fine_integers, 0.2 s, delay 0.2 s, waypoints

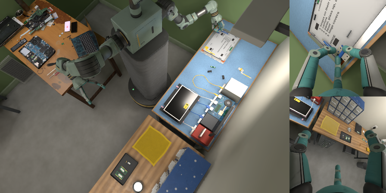R 204 -513 453, 78 4 -63, 11 -99 8, 142, tips 0 -82 147, 71 41 147, -71 41 147. L 244 712 41, 58 11 -81, -25 -92 -30, 22, tips 0 22 146, 12 -7 144, -19 -11 147. Base. Camera 723 -403 1379, -31 12 -94, 64 76 -11
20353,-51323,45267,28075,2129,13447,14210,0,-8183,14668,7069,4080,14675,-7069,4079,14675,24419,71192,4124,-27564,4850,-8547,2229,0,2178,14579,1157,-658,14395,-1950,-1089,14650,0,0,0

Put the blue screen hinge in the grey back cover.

20356,-51298,45278,28074,2128,13462,14210,0,-8180,14669,7068,4079,14675,-7068,4079,14675,24166,71013,3000,-27344,4724,-8745,660,0,1802,14428,1193,-666,14411,-1492,-589,14403,-27,40,1
